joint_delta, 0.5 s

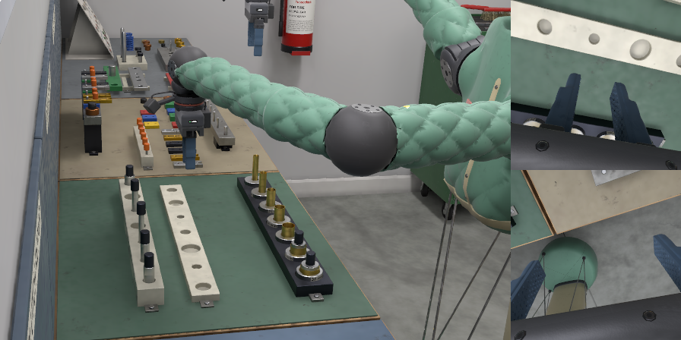R joints -19 124 27 117 -59 79 -142, 623 -401 305, 0 0 -100, 0 -100 0, 110. L joints 95 29 -91 93 -85 92 -111, 821 37 145, -1 0 -100, 9 -100 0, 31. Torso joints 600. Base. Camera 922 1613 737, -15 -92 -36, -99 14 5

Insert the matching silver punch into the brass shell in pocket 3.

R501500501501501500501500 L496368493308495493439500 B500500500
